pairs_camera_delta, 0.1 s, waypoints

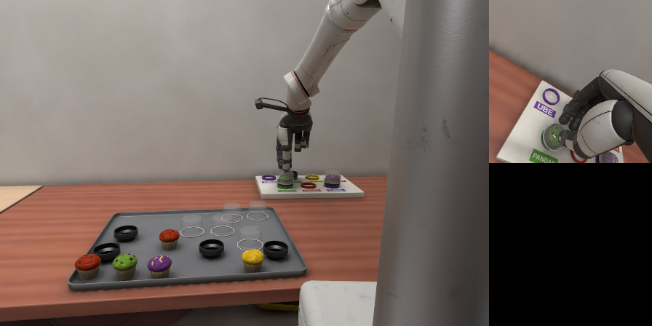R 133 4 1083, 0 96 26, 3 -26 96, 7, tips 21 52 177, 34 81 178, 9 80 177, -14 57 93, -31 55 84. Base. Camera 1143, 0 -97 -22

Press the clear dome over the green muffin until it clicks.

position x=+1 y=+19 z=+0 rotation rx=-1.0 ry=+0.1 rz=-0.1 thumb thumb_x=+0 thumb_y=+0 thumb_z=+0 index index_x=+0 index_y=+0 index_z=+0 middle middle_x=+0 middle_y=+2 middle_z=+1 ring ring_x=+0 ring_y=-1 ring_z=+0 little little_x=+0 little_y=+0 little_z=+0 | base forward=+0 left=+0 turn_left=+0.0
